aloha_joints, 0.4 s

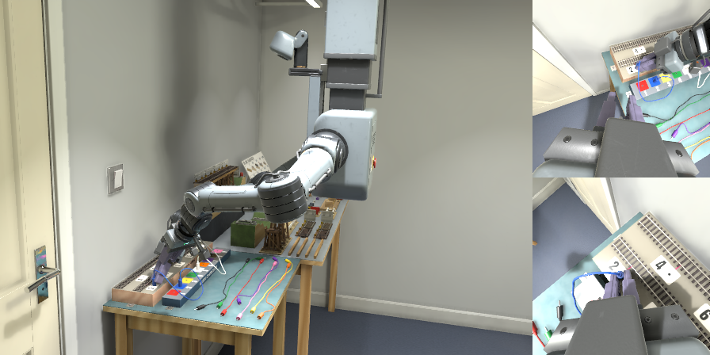R joints 49 -14 -52 40 -44 -36 36, 573 207 64, 24 48 -84, 87 -49 -3, 11. L joints 5 82 -22 122 -39 -14 83, 469 339 198, 56 -31 -77, -49 -87 0, 22. Torso joints 641. Base. Camera -160 1652 735, 24 -95 -20, -97 -25 3
[0.086, 1.439, -0.376, 2.137, -0.680, -0.242, 1.442, 0.24, 0.862, -0.242, -0.899, 0.696, -0.765, -0.621, 0.621, 0.11, 0.641, 0.000, 0.000, 0.000]

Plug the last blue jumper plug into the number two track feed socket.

[0.086, 1.442, -0.375, 2.140, -0.681, -0.242, 1.447, 0.24, 0.870, -0.251, -0.893, 0.668, -0.774, -0.631, 0.622, 0.01, 0.640, 0.000, 0.000, 0.000]
